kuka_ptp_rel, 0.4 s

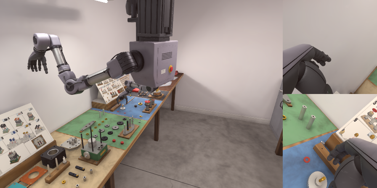R joints 24 12 64 38 -62 -48, 581 -303 895, -1 2 -100, 81 59 0, 70, tips 15 4 124, 24 89 125, 5 89 125, -11 40 66, -27 37 59. L joints 56 26 95 27 -114 3, 593 424 1370, 0 0 -100, -100 0 0, 96, tips 15 12 123, 26 -105 124, 5 -106 125, -16 -106 122, -40 -102 103. Torso joints 789. Base. Camera -589 918 1618, 56 -75 -35, -80 -60 0

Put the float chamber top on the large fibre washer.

R: PTP_REL {A1 0.22, A2 -0.13, A3 -0.72, A4 -0.12, A5 0.65, A6 -0.07}
R: GRIP(69.9)
